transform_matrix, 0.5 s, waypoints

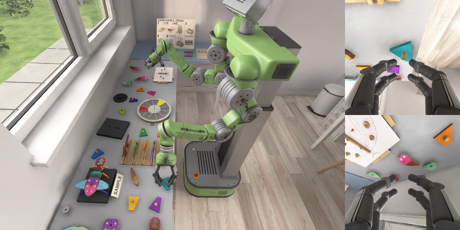R 531 -460 159, 50 -40 -77, 61 79 0, 24, tips 18 -20 146, 18 20 147, -18 20 147, -18 -20 147. L 379 437 46, 4 59 -81, -100 8 0, 25, tips 19 21 146, 18 -20 146, -18 -20 146, -18 20 147. Base. Camera 355 803 840, -1 -72 -70, -100 0 2
right matrix: -0.607 0.614 0.505 0.531 0.468 0.789 -0.397 -0.460 -0.642 -0.004 -0.767 0.159; gripper: 0.024; thumb: 0.018 -0.020 0.146; index: 0.018 0.020 0.147; middle: -0.018 0.020 0.147; ring: -0.018 -0.020 0.147
left matrix: -0.062 -0.997 0.045 0.379 -0.807 0.077 0.586 0.437 -0.587 0.000 -0.809 0.046; gripper: 0.025; thumb: 0.019 0.021 0.146; index: 0.018 -0.020 0.146; middle: -0.018 -0.020 0.146; ring: -0.018 0.020 0.147
base: 0.000 0.000 0.000

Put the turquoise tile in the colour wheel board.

right matrix: -0.607 0.614 0.505 0.530 0.468 0.789 -0.397 -0.460 -0.642 -0.005 -0.767 0.159; thumb: 0.018 -0.020 0.147
left matrix: -0.062 -0.997 0.045 0.379 -0.807 0.077 0.585 0.437 -0.587 0.000 -0.809 0.032; gripper: 0.009; thumb: 0.019 0.014 0.146; index: 0.018 -0.014 0.146; middle: -0.018 -0.013 0.147; ring: -0.018 0.013 0.147
